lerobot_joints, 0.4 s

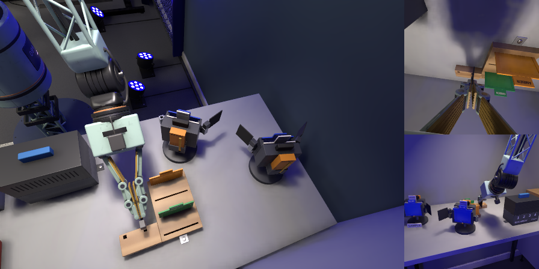R joints 54 48 116 -134 42 -14, 435 -824 94, 0 -81 -59, 100 0 0, 2. Torso joints 153. Camera 491 -982 714, 25 44 -86, 94 -34 10
{"j1.pos": 53.7, "j2.pos": 47.8, "j3.pos": 116.2, "j4.pos": -134.1, "j5.pos": 41.5, "j6.pos": -14.3, "grip.pos": 1, "t1.pos": 153.0}

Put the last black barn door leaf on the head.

{"j1.pos": 53.8, "j2.pos": 45.9, "j3.pos": 116.4, "j4.pos": -132.8, "j5.pos": 40.4, "j6.pos": -16.1, "grip.pos": 0, "t1.pos": 153.1}
